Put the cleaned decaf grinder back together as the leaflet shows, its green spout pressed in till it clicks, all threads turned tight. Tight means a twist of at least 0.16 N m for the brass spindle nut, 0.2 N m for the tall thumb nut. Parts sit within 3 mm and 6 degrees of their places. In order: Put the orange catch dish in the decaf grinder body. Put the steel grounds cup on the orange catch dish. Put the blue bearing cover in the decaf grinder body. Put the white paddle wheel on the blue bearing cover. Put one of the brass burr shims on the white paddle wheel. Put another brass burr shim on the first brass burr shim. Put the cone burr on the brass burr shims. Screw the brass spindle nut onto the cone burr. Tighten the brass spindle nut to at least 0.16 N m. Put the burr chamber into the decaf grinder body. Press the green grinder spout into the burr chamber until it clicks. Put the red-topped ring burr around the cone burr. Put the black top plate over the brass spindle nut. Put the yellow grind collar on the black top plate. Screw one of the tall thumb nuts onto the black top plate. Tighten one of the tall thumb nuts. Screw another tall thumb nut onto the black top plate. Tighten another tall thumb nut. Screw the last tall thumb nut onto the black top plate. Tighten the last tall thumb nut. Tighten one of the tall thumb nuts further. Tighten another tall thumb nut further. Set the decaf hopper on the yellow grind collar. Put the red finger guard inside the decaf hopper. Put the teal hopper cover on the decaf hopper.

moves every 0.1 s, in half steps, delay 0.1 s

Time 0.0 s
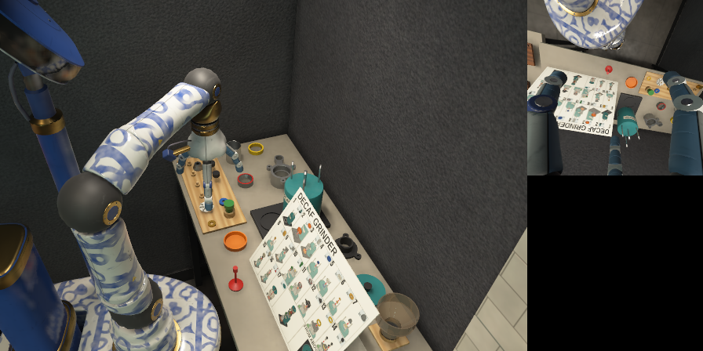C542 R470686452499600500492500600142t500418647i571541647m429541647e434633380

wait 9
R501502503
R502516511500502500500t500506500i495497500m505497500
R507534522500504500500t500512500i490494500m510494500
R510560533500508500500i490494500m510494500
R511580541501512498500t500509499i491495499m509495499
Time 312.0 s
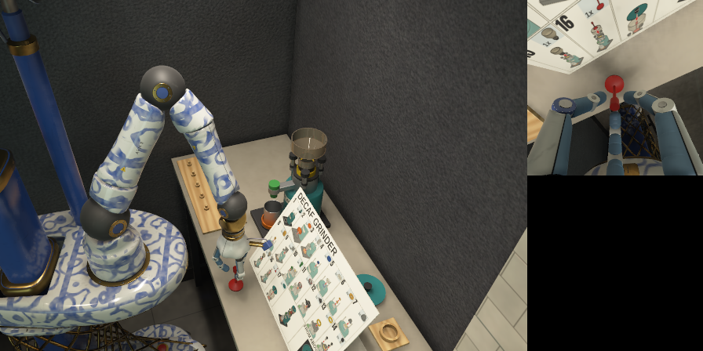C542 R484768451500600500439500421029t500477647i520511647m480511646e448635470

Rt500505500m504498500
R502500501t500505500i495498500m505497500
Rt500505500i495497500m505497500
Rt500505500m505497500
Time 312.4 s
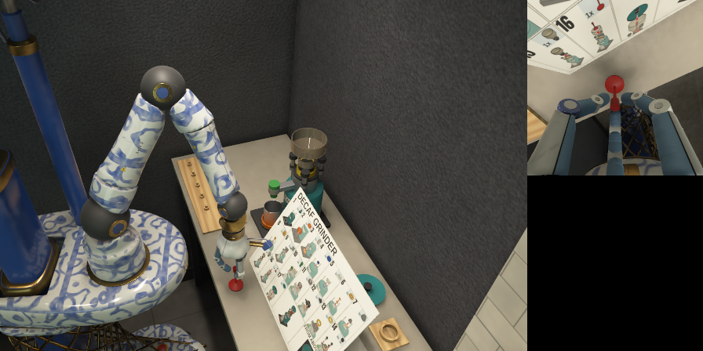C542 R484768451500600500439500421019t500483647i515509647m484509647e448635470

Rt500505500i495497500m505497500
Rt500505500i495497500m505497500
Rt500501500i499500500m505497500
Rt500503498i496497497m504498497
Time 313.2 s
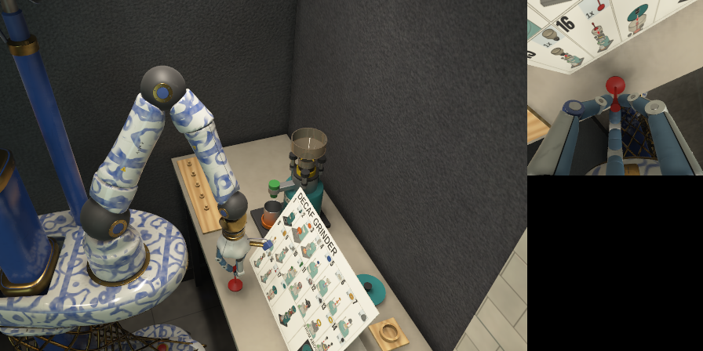C542 R484768451500600500439500421009t500487646i512507646m489506646e448636470

R500456500
R498438499
R500434500
R500456500t500508497i490494495m509495496
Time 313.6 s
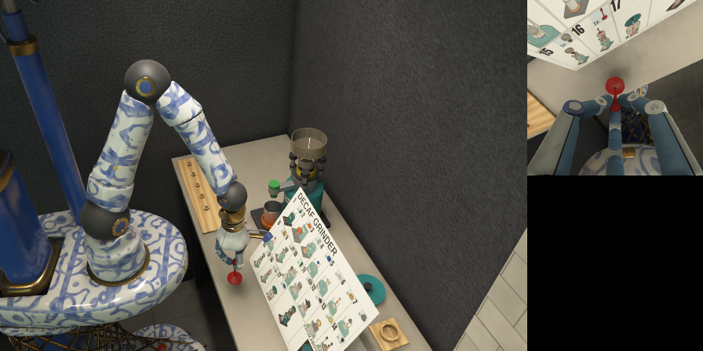C542 R484758451500600500439500421009t500488646i512507647m489506646e440631468

R500484500t500509496i489494494m510494495
hold
Ri489493494m510494494
B501500500
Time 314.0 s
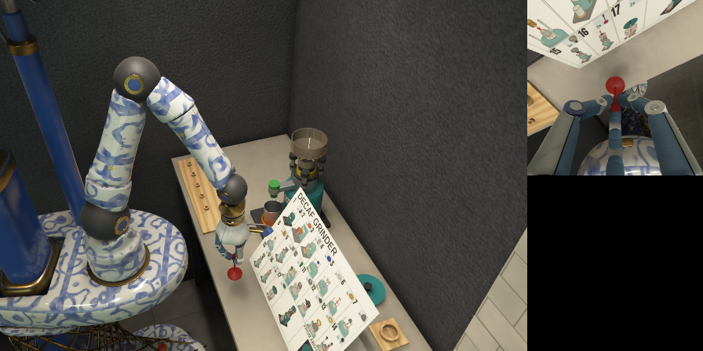C542 R484755451500600500439500421009t500488646i511507647m489506646e435629467

B507502500
B516506500
B524510500
B526510500
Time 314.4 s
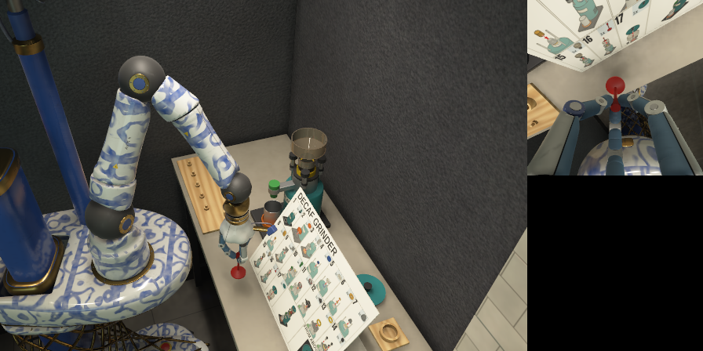C542 R488755453500600500439500421009t500488647i512507647m490506646e438629468

Rt500506497i492495496m507496496 B520508500
B510504500
hold
hold
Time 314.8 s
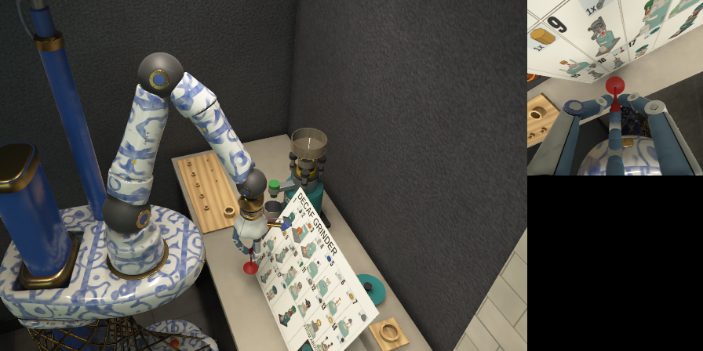C542 R495755457500600500439500421009t500488647i512507647m489506646e446629472

hold
hold
R504474508
R509444515
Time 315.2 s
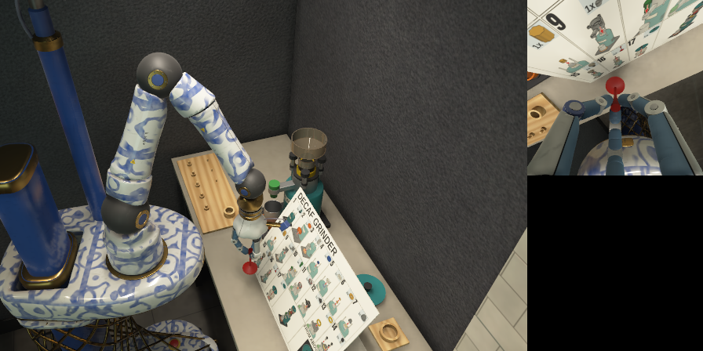C542 R495755456500600500439500421009t500488647i512507647m489506646e446629472

R517420528
R525406538t500507497i491494495m508495496
R531400547500502500500t500508496i490494494m509494495
R532402550t500509495i488493493m510494494
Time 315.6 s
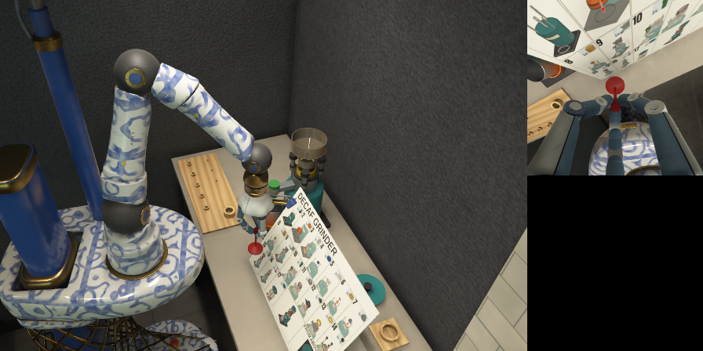C542 R499737463500600500439500420009t500488647i512507647m489506646e436625467

R534404554
R536404555t500509496i489493494
R536406557
R536408557500502500500
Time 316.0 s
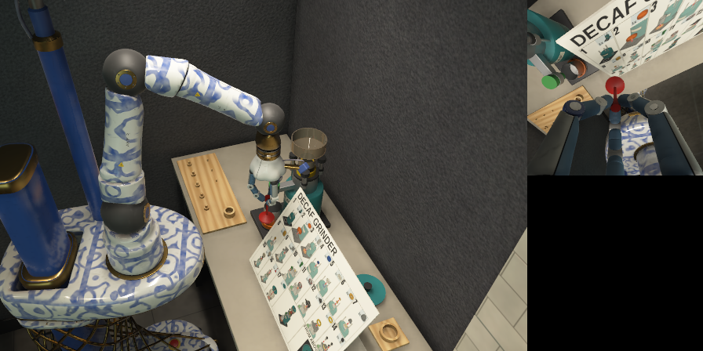C542 R506717474500600500439500421009t500488646i511507646m489506646e432623464

R537410560
R539412561
R540414562
R543416566
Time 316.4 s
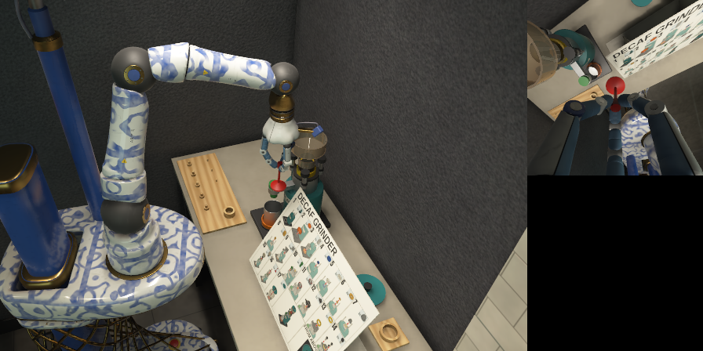C542 R514698486500600500438500421009t500488647i511507646m489506646e434626471

R545420570
R547426574
R549436578502502501500
R552450582
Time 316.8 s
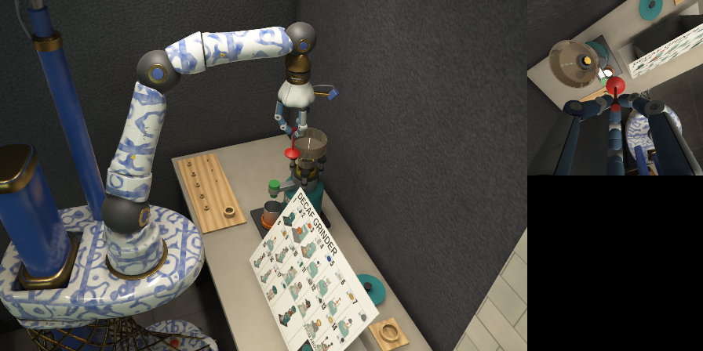C542 R523681501500600499438500421009t500488647i511507646m489506646e444632481

R551484579
R546522569
R533562548
R519586529
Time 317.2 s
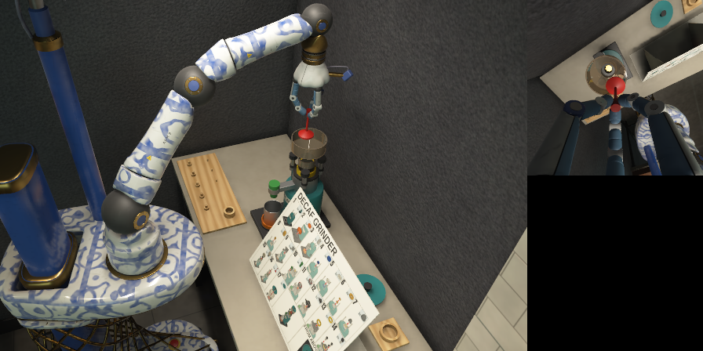C542 R533679516500600499438499422009t500488647i511507646m489506646e462645488

R507580514
R504560505
R503532499
R500512500
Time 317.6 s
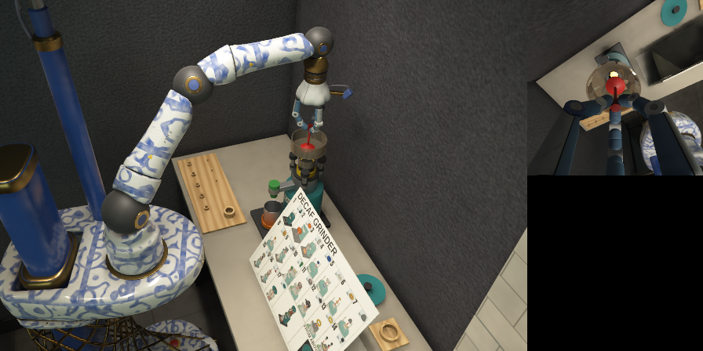C542 R535695519499600500437500422009t500488647i511507646m489506646e460648492

Re496504507
hold
hold
R501506503501500496500t500508496i490494494m509494495
